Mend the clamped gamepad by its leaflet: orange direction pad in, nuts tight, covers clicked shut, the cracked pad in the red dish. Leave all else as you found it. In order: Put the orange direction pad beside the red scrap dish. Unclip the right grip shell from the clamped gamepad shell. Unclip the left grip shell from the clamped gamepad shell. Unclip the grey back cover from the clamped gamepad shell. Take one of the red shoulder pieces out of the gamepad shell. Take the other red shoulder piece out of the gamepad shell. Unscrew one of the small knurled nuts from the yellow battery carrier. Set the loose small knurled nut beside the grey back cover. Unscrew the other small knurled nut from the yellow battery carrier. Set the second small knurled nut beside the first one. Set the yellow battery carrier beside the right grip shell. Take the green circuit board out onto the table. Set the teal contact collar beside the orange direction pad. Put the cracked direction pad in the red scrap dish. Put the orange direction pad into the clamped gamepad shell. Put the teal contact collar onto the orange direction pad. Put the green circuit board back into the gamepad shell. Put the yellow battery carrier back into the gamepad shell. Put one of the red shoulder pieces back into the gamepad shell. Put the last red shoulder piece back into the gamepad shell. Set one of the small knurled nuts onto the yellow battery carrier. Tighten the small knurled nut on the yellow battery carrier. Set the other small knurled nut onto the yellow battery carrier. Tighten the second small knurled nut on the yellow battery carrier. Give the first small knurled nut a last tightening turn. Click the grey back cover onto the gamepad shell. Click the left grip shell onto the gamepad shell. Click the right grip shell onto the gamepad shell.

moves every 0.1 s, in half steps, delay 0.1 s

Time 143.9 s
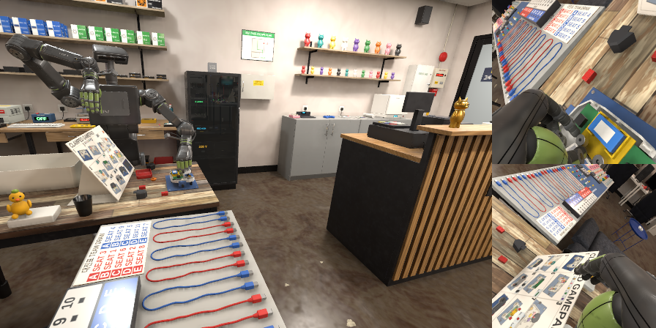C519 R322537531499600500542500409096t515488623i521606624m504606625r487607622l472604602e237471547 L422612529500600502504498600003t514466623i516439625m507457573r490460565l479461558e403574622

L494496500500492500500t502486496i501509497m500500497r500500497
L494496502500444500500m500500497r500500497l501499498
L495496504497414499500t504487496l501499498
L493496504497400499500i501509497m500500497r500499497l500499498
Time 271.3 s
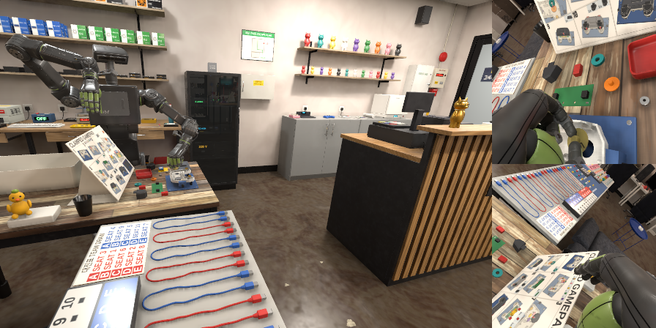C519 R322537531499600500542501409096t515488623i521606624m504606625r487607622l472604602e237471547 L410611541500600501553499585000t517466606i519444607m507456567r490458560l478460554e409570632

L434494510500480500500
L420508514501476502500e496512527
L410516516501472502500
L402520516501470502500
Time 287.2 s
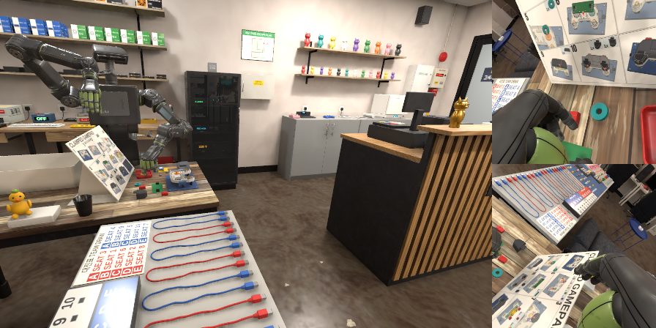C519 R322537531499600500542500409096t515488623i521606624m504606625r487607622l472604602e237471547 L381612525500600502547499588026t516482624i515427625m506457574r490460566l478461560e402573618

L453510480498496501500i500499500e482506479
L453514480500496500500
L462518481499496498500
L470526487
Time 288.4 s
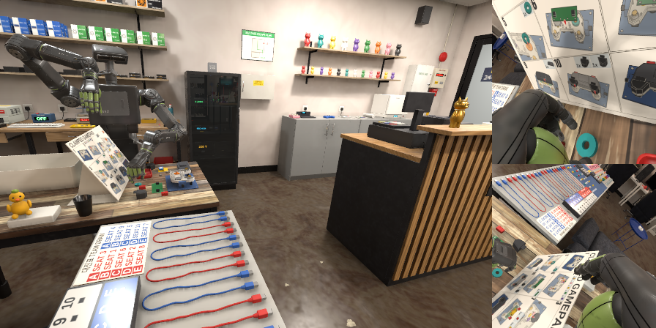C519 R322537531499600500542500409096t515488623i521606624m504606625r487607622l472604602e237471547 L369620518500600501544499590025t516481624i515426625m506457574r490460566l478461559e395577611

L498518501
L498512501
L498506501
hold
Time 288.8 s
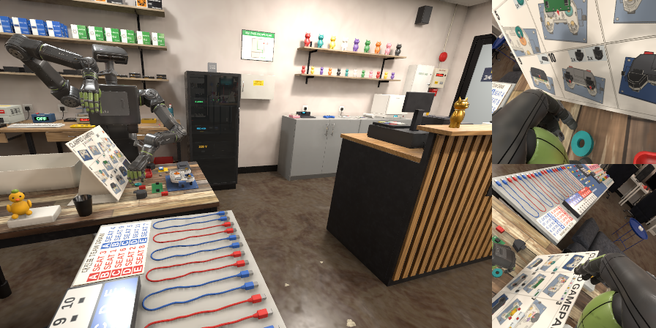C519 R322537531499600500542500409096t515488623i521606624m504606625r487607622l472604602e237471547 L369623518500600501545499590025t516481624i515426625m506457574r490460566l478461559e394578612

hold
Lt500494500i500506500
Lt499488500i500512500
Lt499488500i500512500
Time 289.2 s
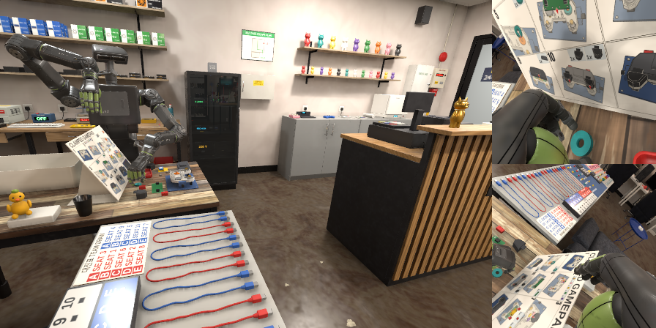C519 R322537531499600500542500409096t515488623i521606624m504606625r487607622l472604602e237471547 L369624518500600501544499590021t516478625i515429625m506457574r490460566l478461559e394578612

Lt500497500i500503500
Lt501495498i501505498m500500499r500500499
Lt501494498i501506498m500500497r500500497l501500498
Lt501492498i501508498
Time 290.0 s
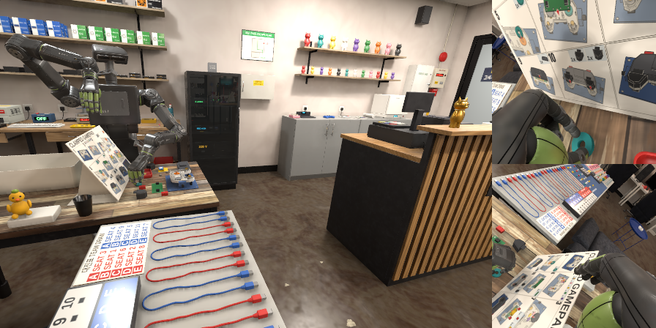C519 R322537531499600500542500409096t515488623i521606624m504606625r487607622l472604602e237471547 L369623518500600501544499590006t515469624i516439625m507456569r490460562l478461556e394578612

Lt500491497i501509497m500500497r500499498l501499498
Lt501489497r500499498l500499498
L499498503t501488496i502511496m500499498r499499498
L501486504t501487496i502512496m500499498r499499498l500499498
L506470506
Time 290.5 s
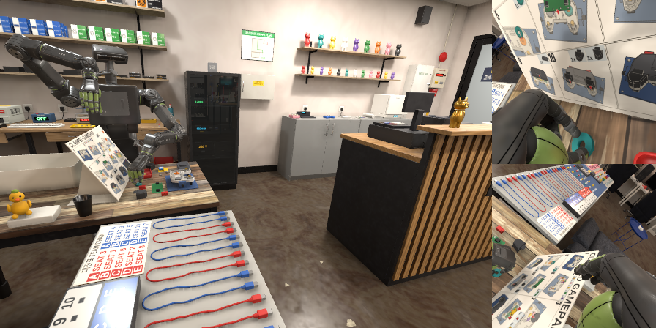C519 R322537531499600500542500409096t515488623i521606624m504606625r487607622l472604602e237471547 L369623518500600501544499590006t515469624i516440625m507456566r490458559l479459554e394578612

L523460513t501486496i502513495m500500498r500499498l500499498
L542458524
L564454533
L577452541
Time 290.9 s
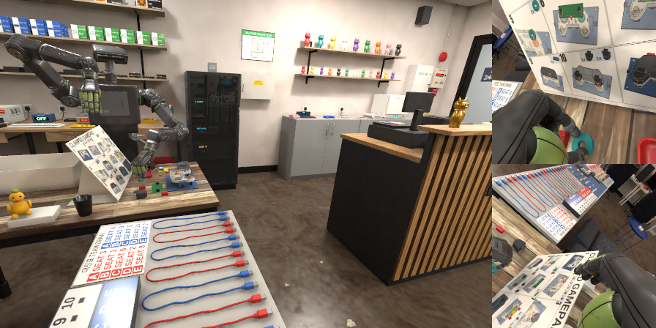C519 R322537531499600500542501409096t515488623i521606624m504606625r487607622l472604602e237471547 L374616521500600501544499590006t515469624i516440625m507455564r490457557l478458552e398576614

L586450547
L586452547
L581458545502500499500
L573466541
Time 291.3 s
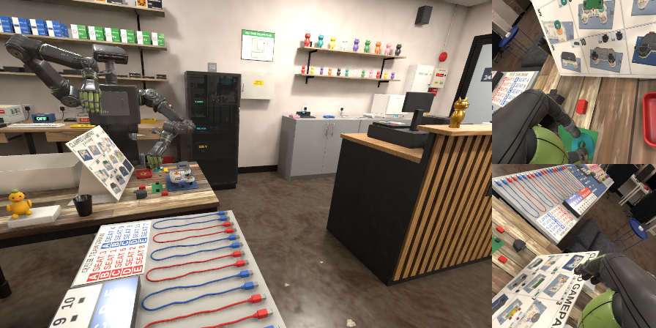C519 R322537531499600500542500409096t515488623i521606624m504606625r487607622l472604602e237471547 L392606530500600500544500590006t515469624i516440625m507455564r490457557l478458551e407570624

L565480535
L555494530
L542510526
L534522518
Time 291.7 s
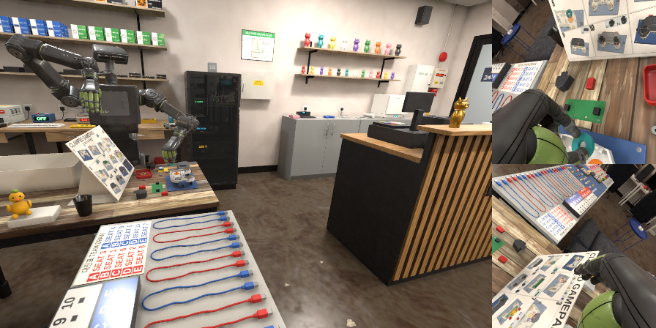C519 R322537531499600500542500409096t515488623i521606624m504606625r487607622l472604602e237471547 L406602538500600501545499589006t515469624i516440625m507455564r490457557l478458551e412565631

L521532512
L509536508
L501522504
hold
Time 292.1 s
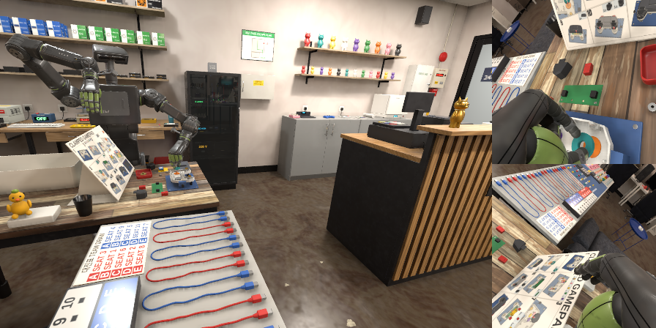C519 R322537531499600500542500409096t515488623i521606624m504606625r487607622l472604602e237471547 L412608541500600501545499590006t515469624i516440625m507455564r490457557l478458551e411567634

L498498501
hold
hold
L495500497503502503500
L494504494505502509500
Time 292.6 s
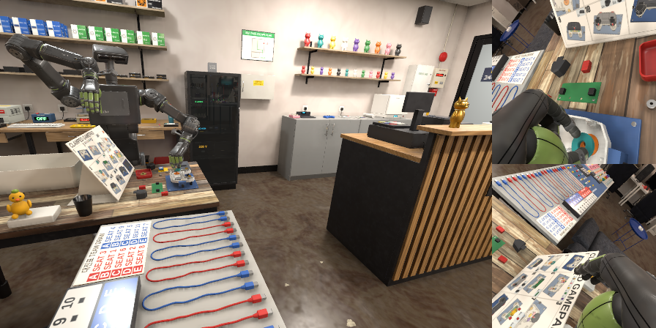C519 R322537531499600500542500409096t515488623i521606624m504606625r487607622l472604602e237471547 L412610541500600501545499590006t515469624i516440625m507455564r490457557l478458551e411567634

L496508495504500507500
L497508499
L498506501
L497508503
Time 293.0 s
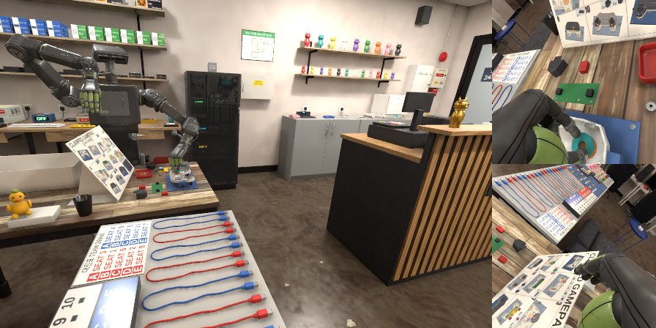C519 R322537531499600500542501409096t515488623i521606624m504606625r487607622l472604602e237471547 L411612540496600504545498589006t515469624i516440625m507455564r490457557l478458551e410568631

L497506503
L498502501m500499499r500499499
Lt501490497i501508497m500500502r500500501l501501501
L498498501t501499499i500499499m500503504r500502504l501502505
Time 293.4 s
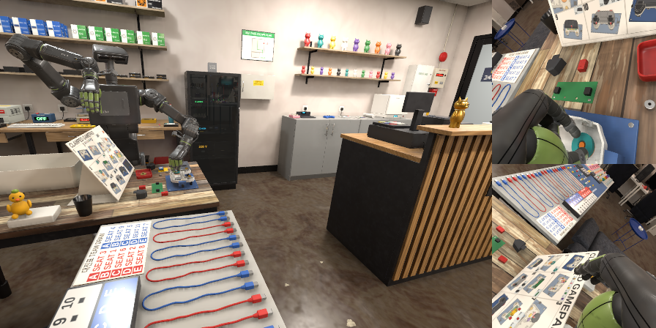C519 R322537531499600500542500409096t515488623i521606624m504606625r487607622l472604602e237471547 L411613541496600504545498589007t515469624i516440625m507455563r490457556l478458551e410568631

L498498501t500504501i499494501m499501509r500501506
Lt500506501i499493501r500501504
Lm500499506
Lt500503500m500500502r500500502l500500502
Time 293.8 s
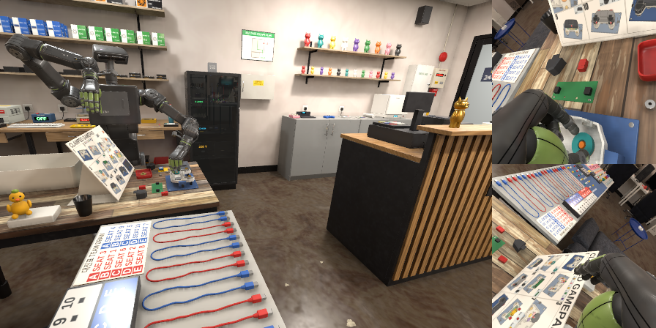C519 R322537531499600500542500409096t515488623i521606624m504606625r487607622l472604602e237471547 L411613541496600504545498589013t515472625i515433625m506457571r490458562l479460556e410568631

Lm500500502r500500502
L498496501
L498490501r500500502l500500502
L498482501i500501500
L498476501
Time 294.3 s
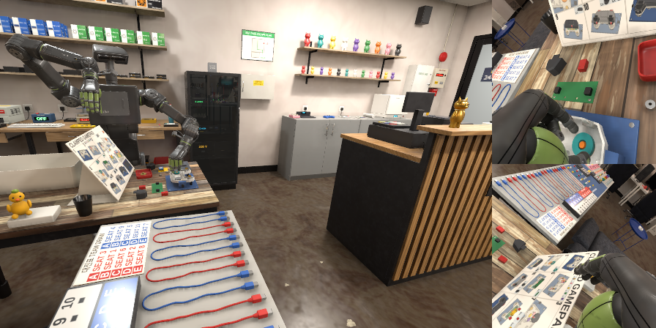C519 R322537531499600500542500409096t515488623i521606624m504606625r487607622l472604602e237471547 L411613541496600504545498589015t515474624i515432625m506457574r490459564l478460558e410568631

L496476501r500501501l501501501
L496484501
L498492501
hold
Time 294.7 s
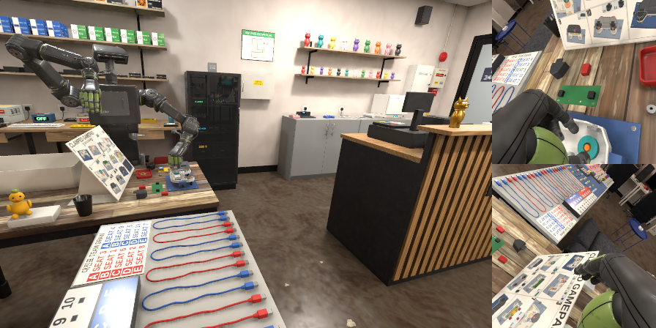C519 R322537531499600500542500409096t515488623i521606624m504606625r487607622l472604602e237471547 L411609541496600504545498589015t515474624i515433625m506457574r490459566l479461560e411567631

hold
L494492496500494500500t500506500i500494500
L489486487499488498500t500518500i500482500
L485488482499484498500t500529500i500471500
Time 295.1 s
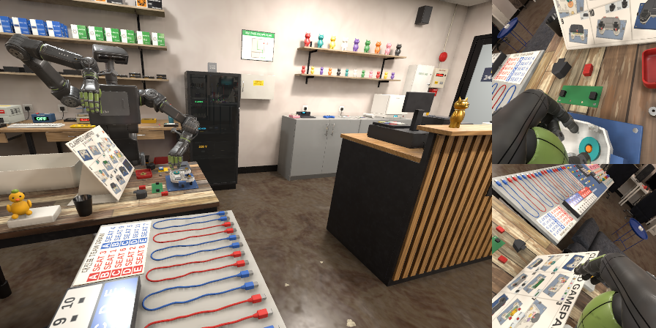C519 R322537531499600500542500409096t515488623i521606624m504606625r487607622l472604602e237471547 L411608540496600504542498591019t515477624i515430626m506456574r490459566l479461560e411567631

L485494482499484498500t500532499i500471499
L485496482499484498500i500479497
L485496482499482498500
L485498482500482500500
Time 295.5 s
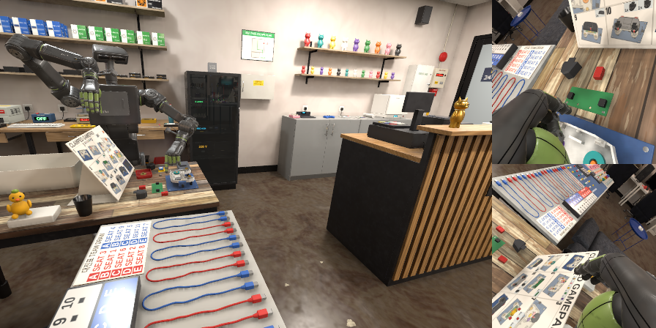C519 R322537531499600500542500409096t515488623i521606624m504606625r487607622l472604602e237471547 L408607535497600503531498595069t515510623i515397625m506456574r490459566l479461560e410567629

L485500480500482500500t500501500e499500490
L485498480497482499500e499500490
L487498481497482499500
L485498482499482498500
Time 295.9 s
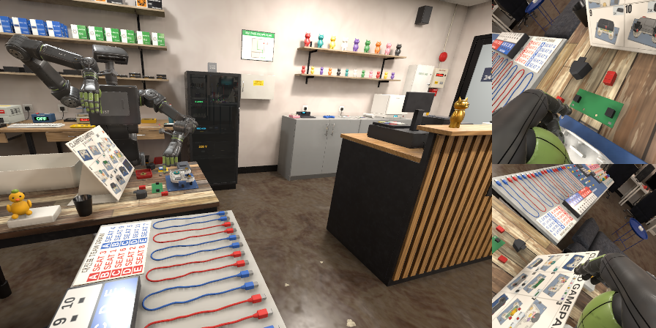C519 R322537531499600500542501409096t515488623i521606624m504606625r487607622l472604602e237471547 L406608531497600502517498598070t515512623i515399625m506456574r490459566l479461560e409568627

L485498482499482498500
L485498480499484498500
L485500480499484498500
L485500482499482498500
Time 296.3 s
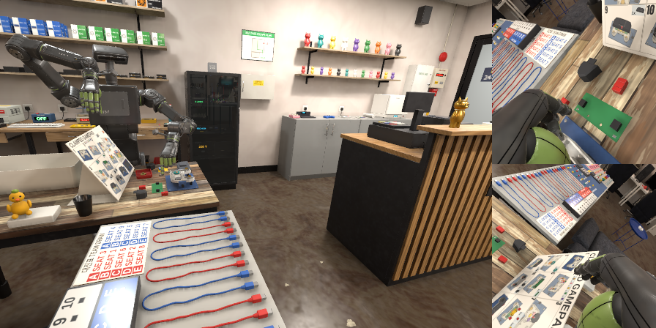C519 R322537531499600500542500409096t515488623i521606624m504606625r487607622l472604602e237471547 L403608526497600502505498600070t515512623i515399625m506456574r490459566l479461560e408569624

L487500481499482498500
L487500481499482498500
L487500481499482498500
L485502482499484498500
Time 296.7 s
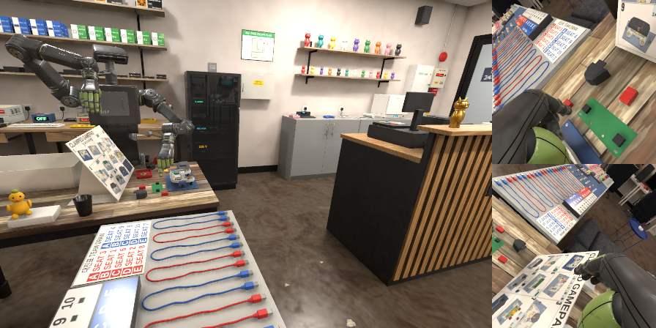C519 R322537531499600500542500409096t515488623i521606624m504606625r487607622l472604602e237471547 L401609522498600502491498600070t515512623i515399625m506456574r490459566l479461560e405571620

L485504482499484498500
L485506482499484498500
L487508481497482499500
L487510481497484499500
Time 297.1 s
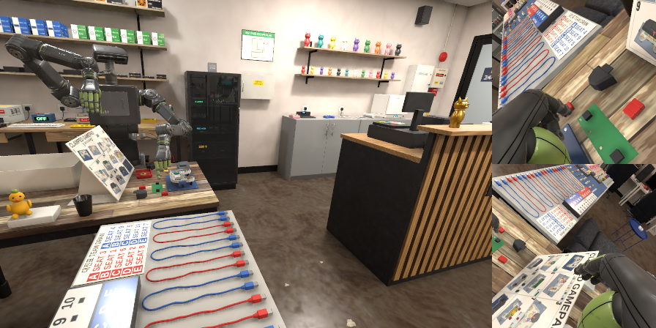C519 R322537531499600500542500409096t515488623i521606624m504606625r487607622l472604602e237471547 L398610518499600501478498598070t515512623i515399625m506456574r490459566l479461560e402572616

L489514485500484500500
L489516487500486500500
L490520489499488498500
L493526492499490498500
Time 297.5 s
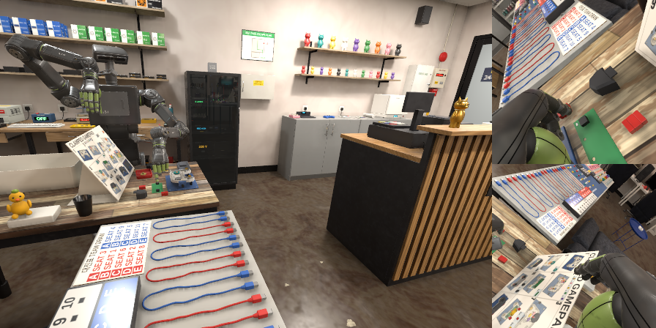C519 R322537531499600500542500409096t515488623i521606624m504606625r487607622l472604602e237471547 L396614514499600501467499595070t515512623i515399625m506456574r490459566l479461560e398575612

L494526496500494500500
L497516499
hold
hold
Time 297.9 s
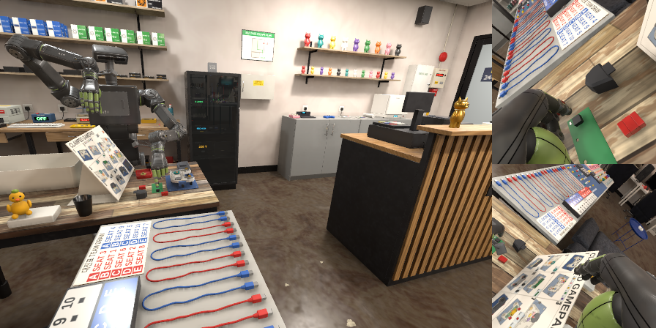C519 R322537531499600500542500409096t515488623i521606624m504606625r487607622l472604602e237471547 L395619513499600501464499593070t515512623i515399625m506456574r490459566l479461560e395577611

hold
L498506501499498498500
L499512498
L499516498
L500514500
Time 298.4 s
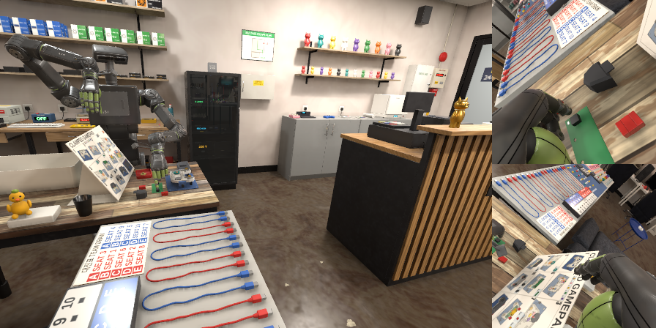C519 R322537531499600500542500409096t515488623i521606624m504606625r487607622l472604602e237471547 L395621513500600501463499593070t515512623i515399625m506456574r490459566l479461560e395577611

L498516501
L498514501
L499510503
L499506503t500496502i500502501
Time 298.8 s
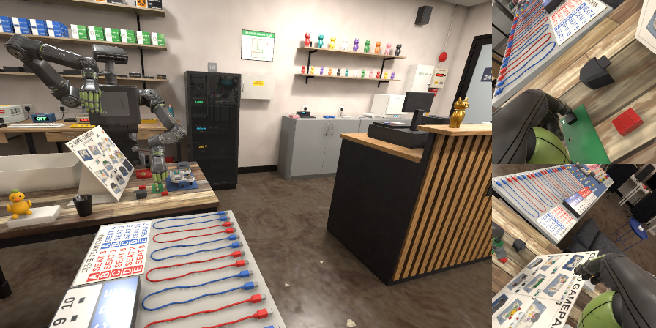C519 R322537531499600500542500409096t515488623i521606624m504606625r487607622l472604602e237471547 L395624512500600501463499593072t515513623i515398625m506456574r490459566l479461560e394578611

L497504503t500490503i500508502m500500499r500500499l500499498
L497502505t500484504i500514503m500500497r500500497l500500497
Lt501483504i501517503l501500497
Lm500500497r500500497l501500497
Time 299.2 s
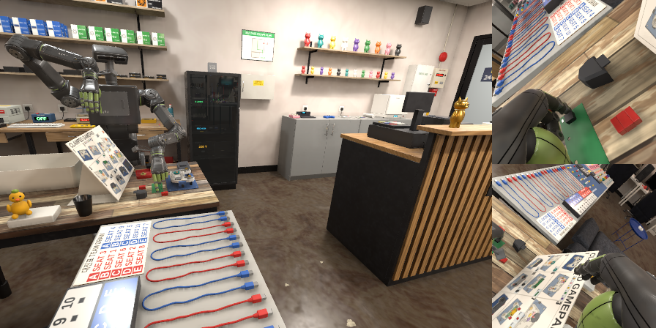C519 R322537531499600500542500409096t515488623i521606624m504606625r487607622l472604602e237471547 L395625513500600501463499593070t514511623i515398625m506456572r490459564l479461558e393579611

Lm500500497r500500497
Lt501483504i500516503m500500497l500500497
Lm500500497r500500497
hold
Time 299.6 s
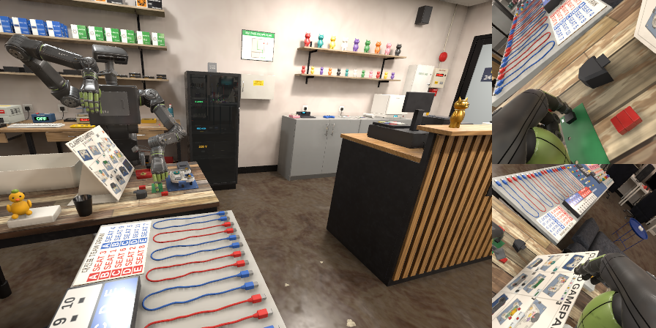C519 R322537531499600500542500409096t515488623i521606624m504606625r487607622l472604602e237471547 L395625513500600501463499593069t515512623i515399625m506456568r490460561l479461555e393579611

L499500503m500500497r500499497l500499498
L499486503
L499470504m500500497l500499498
L507454508m500499498r499499498l500499499
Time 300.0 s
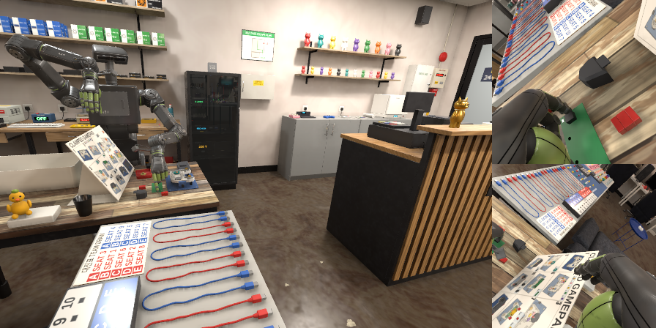C519 R322537531499600500542501409096t515488623i521606624m504606625r487607622l472604602e237471547 L395623513500600501463499593069t515511623i515398625m506456565r490459558l479460552e394578611

L513448513e523478507
L519450519
L525456525t500484503m500499499r500498499l500499499
L535460535
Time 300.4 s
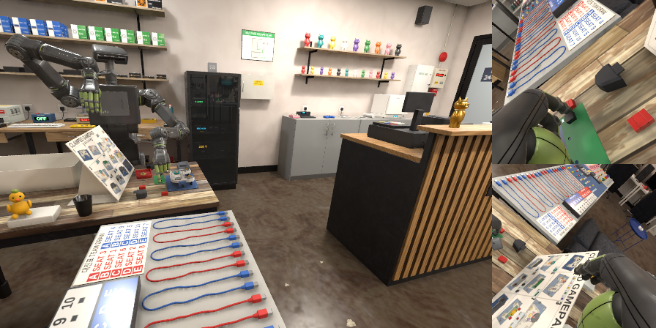C519 R322537531499600500542500409096t515488623i521606624m504606625r487607622l472604602e237471547 L399613516500600501463499593069t515511623i515398625m506455564r490458556l478459551e398575613

L543462540501502502500
L549468545
L550474547502502499500
L544486542
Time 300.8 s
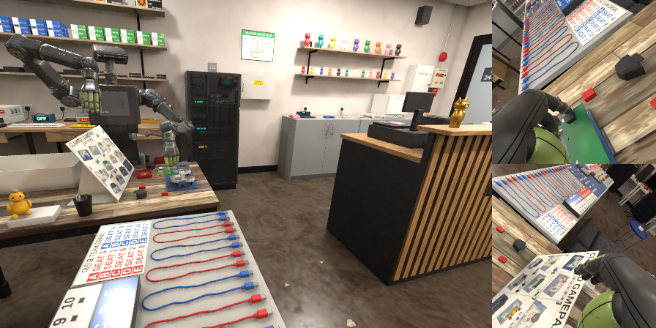C519 R322537531499600500542500409096t515488623i521606624m504606625r487607622l472604602e237471547 L408606525499600501464499593070t515511623i515398625m506455563r490457556l478458551e405571621

L535496535
L523512524
L513520513
L504514505
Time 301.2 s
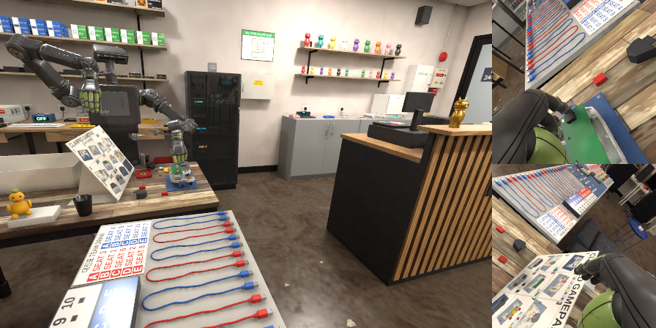C519 R322537531499600500542500409096t515488623i521606624m504606625r487607622l472604602e237471547 L415607531500600501464499593070t515511623i515398625m506455563r490457556l478458551e408570628

hold
hold
hold
L498500501499498498500
L498504501499498496500
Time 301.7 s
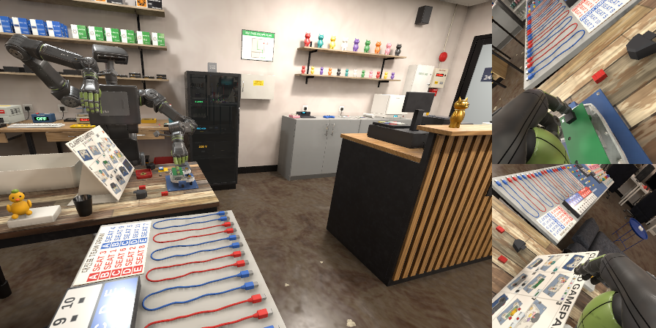C519 R322537531499600500542500409096t515488623i521606624m504606625r487607622l472604602e237471547 L416608532500600501464499593070t515511623i515398625m506455563r490457556l478458551e408570629

L497504499
L497502499
L498502501
hold
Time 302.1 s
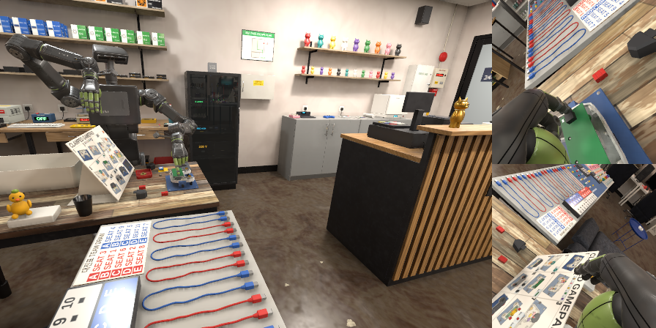C519 R322537531499600500542500409096t515488623i521606624m504606625r487607622l472604602e237471547 L416610531501600501464500593070t515511623i515398625m506455563r490457556l478458551e408571629

hold
L498498501
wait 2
L498502501
L498506501
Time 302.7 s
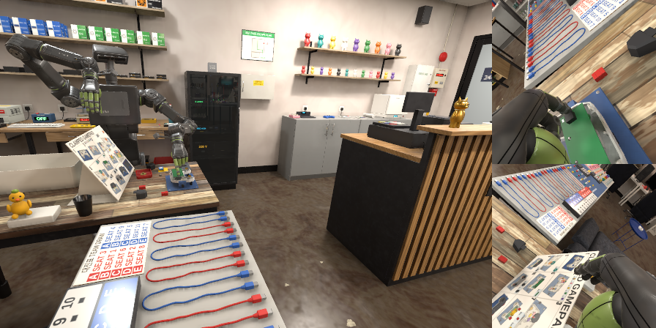C519 R322537531499600500542500409096t515488623i521606624m504606625r487607622l472604602e237471547 L416610531501600501464500593070t515511623i515398625m506455563r490457556l478458551e408571629

L498508501
L498508501
L496506501
L496504501t499489503i500513503
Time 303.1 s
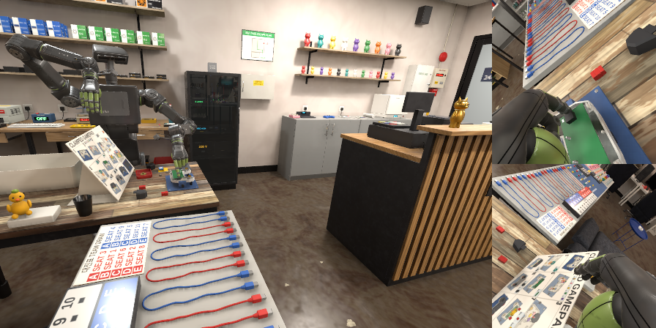C519 R322537531499600500542500409096t515488623i521606624m504606625r487607622l472604602e237471547 L416612531501600501463500593070t515511623i515398625m506455563r490457556l478458551e407572629

Lt500496501i500504501
Lt500501500i500499500
Lt500502499i500497499
Lt500503499i500496499
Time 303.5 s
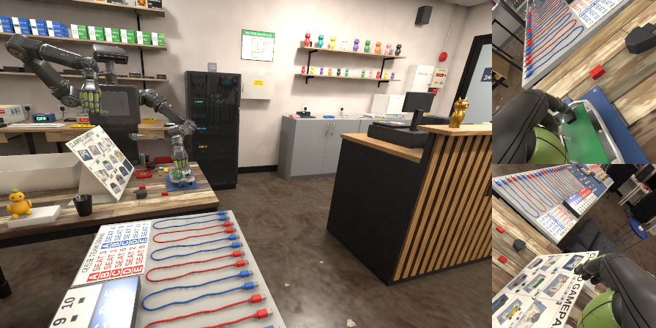C519 R322537531499600500542500409096t515488623i521606624m504606625r487607622l472604602e237471547 L416613531502600501463500593072t515512623i515397625m506455563r490457556l478458551e407572629

Li500497499
hold
Lt500499501m500501505r500501502l500501501
L498496501i501500500m500501506r500502506l501502505
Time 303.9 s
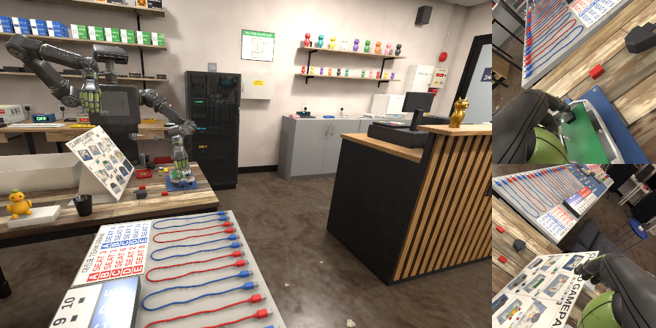C519 R322537531499600500542500409096t515488623i521606624m504606625r487607622l472604602e237471547 L416613531501600501464500593077t515516622i515393623m506455563r490457556l478458551e407572629

Lt500498501i500501500m500500506r500502504l500502504
L499496498m500500506r500502506
L499490498m500501505r500501505l501502503
L498484501l501501503
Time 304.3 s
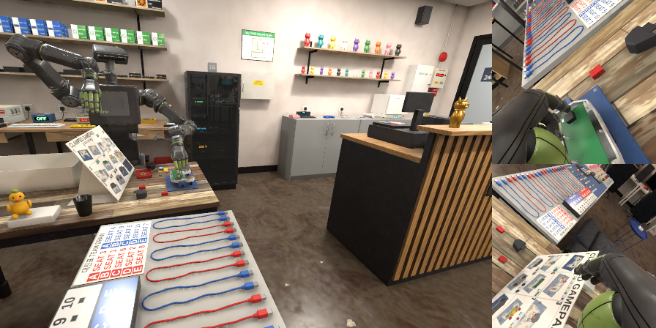C519 R322537531499600500542500409096t515488623i521606624m504606625r487607622l472604602e237471547 L416613531501600501463500593074t515514622i515394623m506455570r490459561l478460555e407572629

L498486501t500499500
L498492501m500500501r500500501
Lr500500501l500500501
Ll500500502
